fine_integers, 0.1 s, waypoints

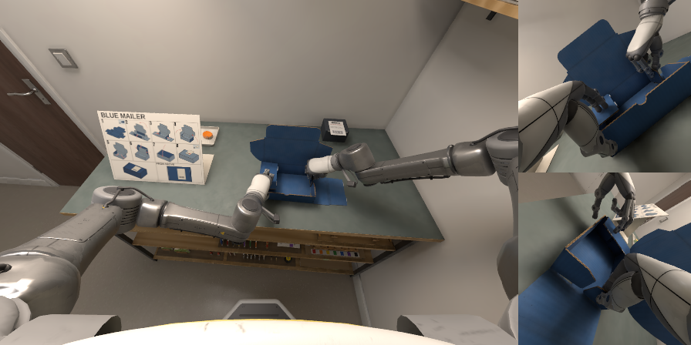R 641 -230 45, 31 -4 -95, 16 99 1, 0, tips 17 43 134, 18 55 136, 7 48 68, -11 47 60. L 567 -31 68, 45 -12 -89, -85 24 -46, 67, tips 12 -10 134, 26 -92 135, 7 -94 135, -11 -43 71. Base. Head 0 50. Camera 131 -2 701, 64 0 -77, 0 -100 0
64116,-22979,4534,2237,28132,-210,0,1731,4315,13430,1793,5541,13563,688,4837,6774,-1078,4659,6027,56726,-3095,6814,-16952,22226,-5375,6688,1197,-1000,13358,2582,-9226,13542,705,-9391,13508,-1056,-4317,7122,0,0,0,-1,8797

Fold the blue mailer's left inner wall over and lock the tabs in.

64181,-22988,4232,2229,28216,-211,0,2129,8004,11529,2503,2076,11643,687,4788,6810,-1076,4599,6039,56945,-2337,6780,-15172,24772,-4689,6835,1191,-992,13355,2596,-9233,13539,706,-9541,13566,-1058,-4318,7137,-5,-4,-5,54,8771
